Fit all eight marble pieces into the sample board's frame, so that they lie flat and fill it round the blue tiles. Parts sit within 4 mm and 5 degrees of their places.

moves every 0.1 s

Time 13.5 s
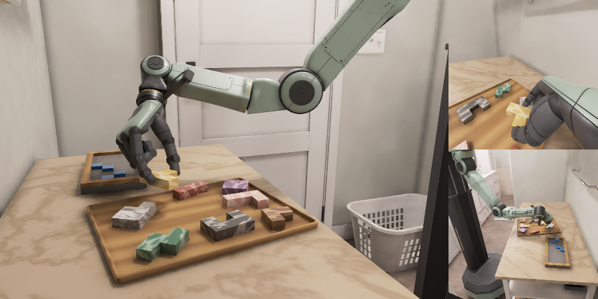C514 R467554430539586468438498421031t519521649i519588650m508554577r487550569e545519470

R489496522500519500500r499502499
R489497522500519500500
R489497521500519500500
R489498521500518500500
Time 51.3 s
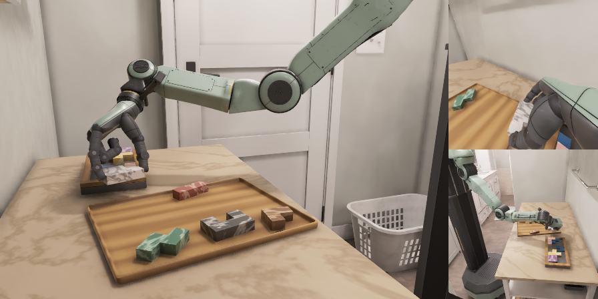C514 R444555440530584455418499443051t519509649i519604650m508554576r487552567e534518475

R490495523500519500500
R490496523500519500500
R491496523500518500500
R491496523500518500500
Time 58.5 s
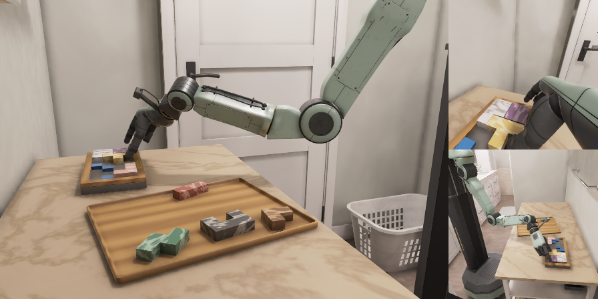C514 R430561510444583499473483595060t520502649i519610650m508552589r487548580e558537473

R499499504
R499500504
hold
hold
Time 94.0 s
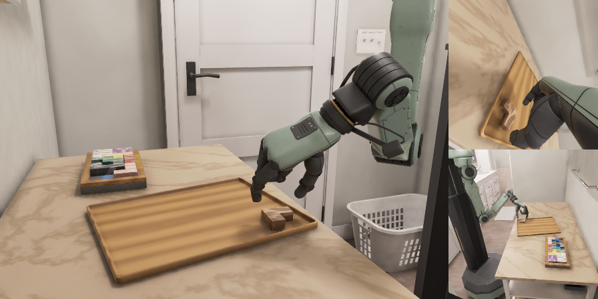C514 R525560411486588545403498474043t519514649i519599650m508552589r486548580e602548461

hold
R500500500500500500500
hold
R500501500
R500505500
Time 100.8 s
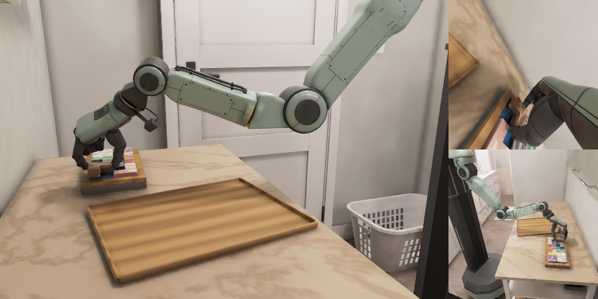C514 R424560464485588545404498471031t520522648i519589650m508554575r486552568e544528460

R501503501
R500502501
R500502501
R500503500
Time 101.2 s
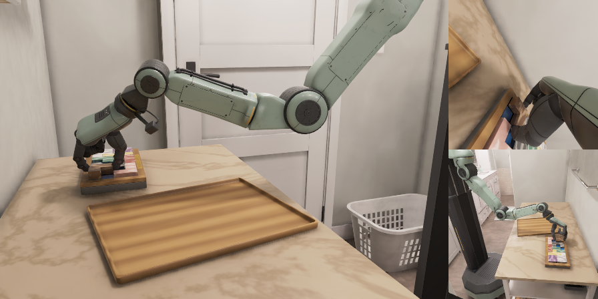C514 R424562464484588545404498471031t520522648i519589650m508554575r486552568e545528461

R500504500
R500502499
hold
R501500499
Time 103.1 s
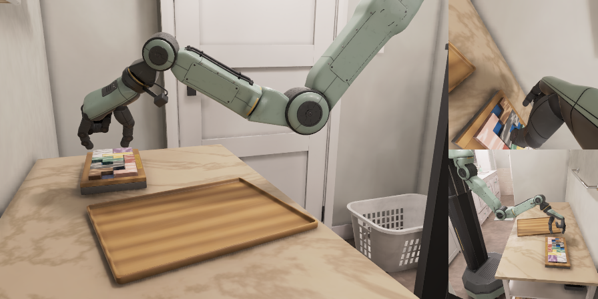C514 R431545464484588544405498470039t520516649i519596650m508553587r486548578e545528460

R534470501m500499504r500500502
R536474500
R533477500
R529481501
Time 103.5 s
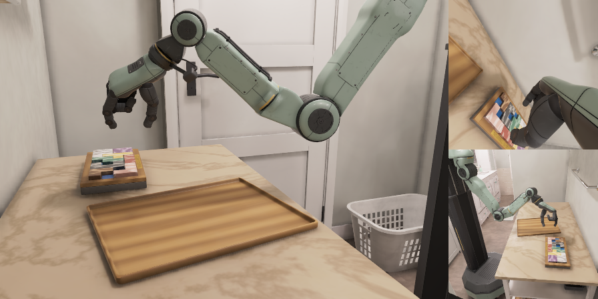C514 R446534464483588544405497470038t520517649i519596650m508552590r486548579e551533460

R523484501
R517487500
R509493500
R502498500
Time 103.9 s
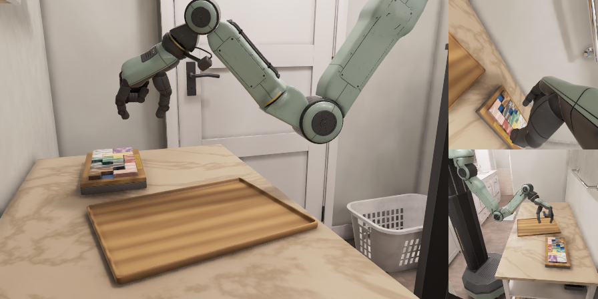C514 R452529464484588544405498470038t520517649i519596650m508552590r486548579e553534460

hold
hold
hold
hold
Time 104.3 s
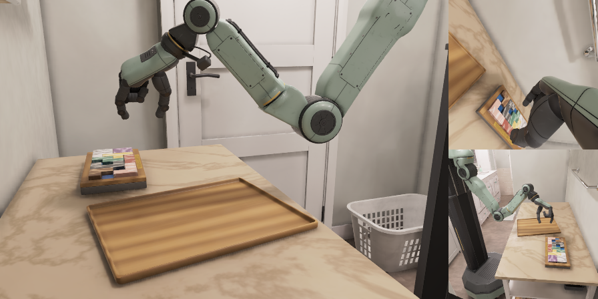C514 R452529464485588545404499470038t520517649i519596650m508552590r486548579e553533460

hold
hold
hold
hold
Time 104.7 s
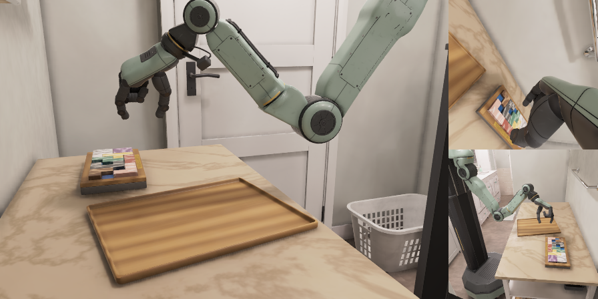C514 R452529464485588545404499470038t520517649i519596650m508552590r486548579e553533460

hold
hold
hold
hold
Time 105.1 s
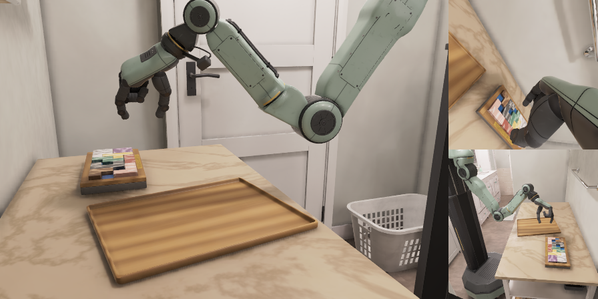C514 R452529464485588545404499470038t520517649i519596650m508552590r486548579e553533460

done
